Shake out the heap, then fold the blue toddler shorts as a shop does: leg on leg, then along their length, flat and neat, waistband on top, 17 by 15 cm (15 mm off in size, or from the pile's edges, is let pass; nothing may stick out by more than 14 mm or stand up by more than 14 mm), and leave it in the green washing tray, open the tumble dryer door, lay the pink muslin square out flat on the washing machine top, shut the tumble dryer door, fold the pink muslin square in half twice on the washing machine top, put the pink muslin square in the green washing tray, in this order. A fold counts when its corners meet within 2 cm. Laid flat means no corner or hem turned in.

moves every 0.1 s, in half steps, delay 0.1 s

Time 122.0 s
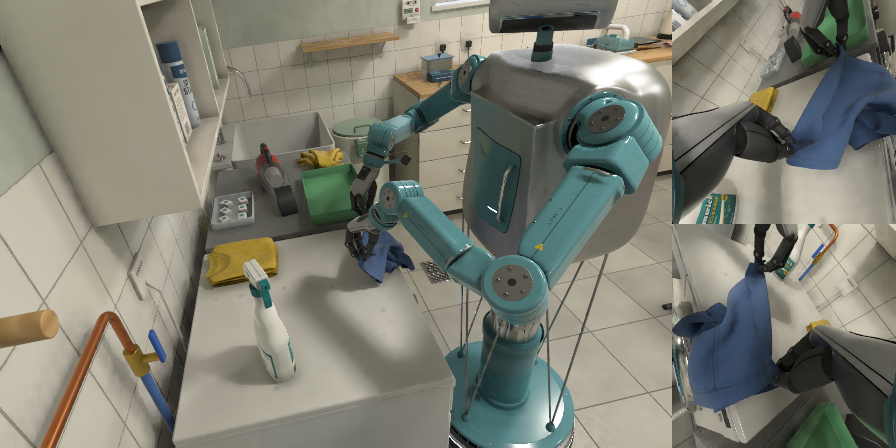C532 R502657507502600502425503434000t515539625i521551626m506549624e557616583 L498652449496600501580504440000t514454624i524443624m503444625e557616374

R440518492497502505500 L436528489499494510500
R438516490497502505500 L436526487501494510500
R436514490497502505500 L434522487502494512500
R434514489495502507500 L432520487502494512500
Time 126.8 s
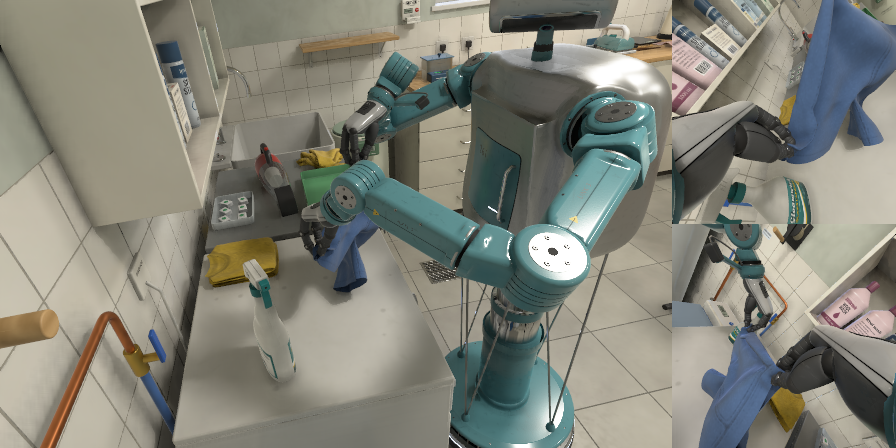C532 R503594463480597487421477444000t515539625i521551626m506549624e516595538 L480619417490599505568511427000t514453624i524443624m503444625e557591356

R550454465498500500500e477420467 L524472481499506494500
R544458468498500500500e484426468 L520476481499504496500
R535466475498500500500e488440473 L516482486499504496500
R526474482498500500500e493456481 L513488488
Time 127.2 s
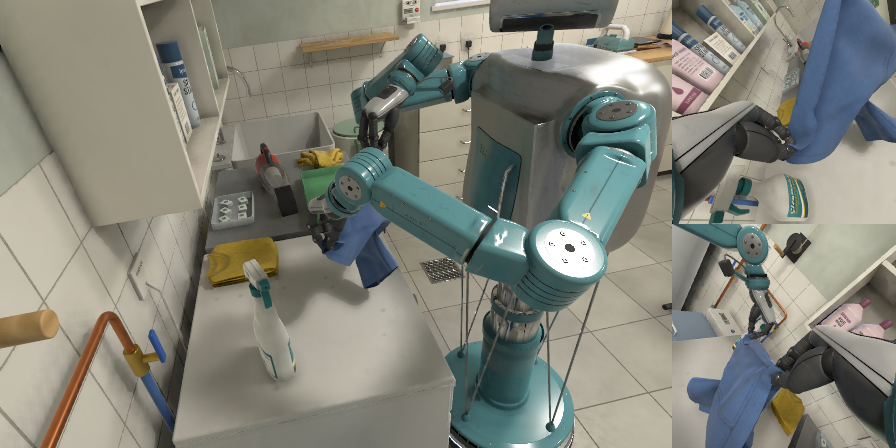C532 R512585456479597486420475445000t515539625i521551626m506549624e512580531 L485613413493600506565510424000t514453624i524443624m503444625e559588353

R517482490e496472488 L507492491500502498500
hold
R504496499
hold
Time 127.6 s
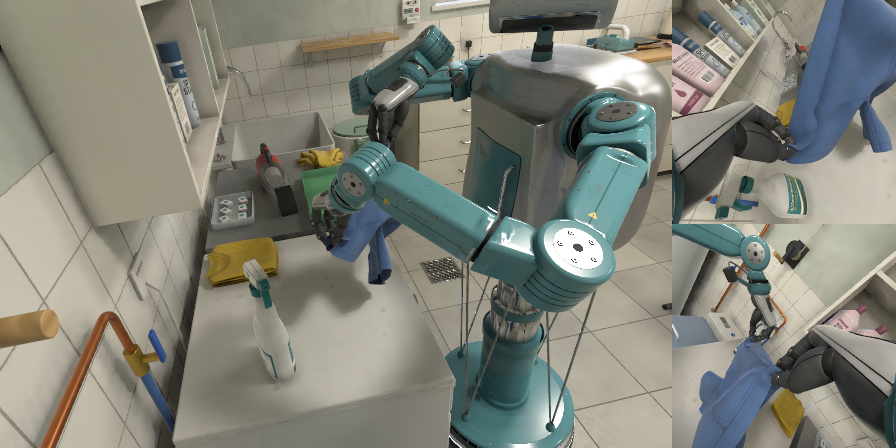C532 R515583454478597486420474445000t515539625i521552626m506549624e512577529 L486611412494600507564509423000t514453624i524443624m503444625e560588353

hold
hold
hold
hold
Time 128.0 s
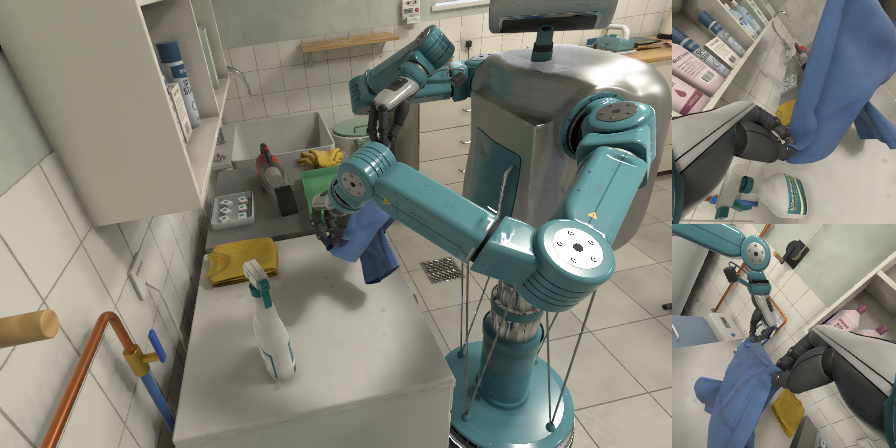C532 R515583454479597486420474445000t515539625i521552626m506549624e512577529 L486611412494600507564509423000t514453624i524443624m503444625e560588353

hold
hold
hold
L500504498
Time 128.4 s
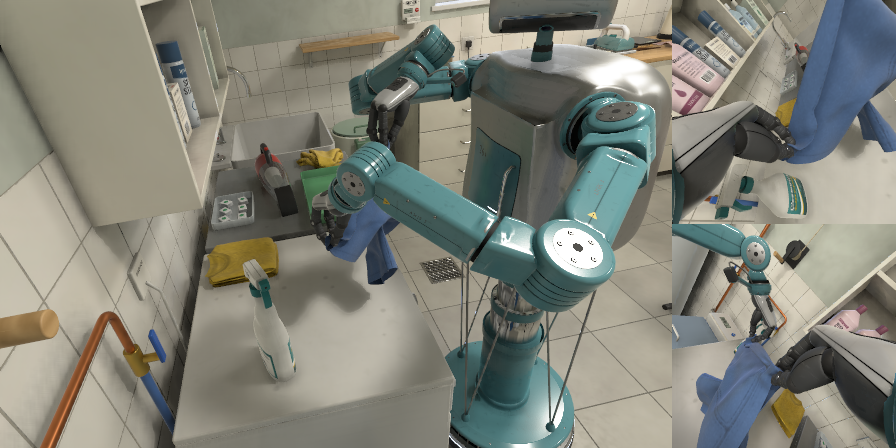C532 R515583454479597486420474445000t515539625i521552626m506549624e512577529 L486611412494600507564509423000t514453624i524443624m503444625e560588353

hold
hold
hold
hold
